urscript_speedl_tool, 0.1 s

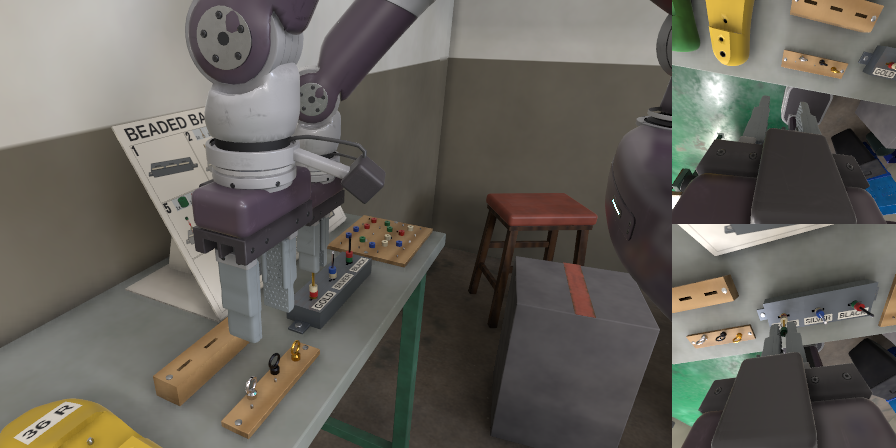R -30 299 560, -1 100 0, 46 0 89, 11. L -63 230 336, -1 100 0, 46 0 89, 40. Base. Camera 389, 0 40 92, 100 -1 0

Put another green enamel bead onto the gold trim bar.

speedl(in_tool([0.002, 0.001, 0.018, 0.00, 0.00, 0.00]), a=5) # right
rq_move(255) # right
speedl(in_tool([0.000, 0.000, 0.000, 0.00, 0.00, 0.00]), a=5) # left
rq_move(147) # left
set_base([0.000, 0.000, 0.00])
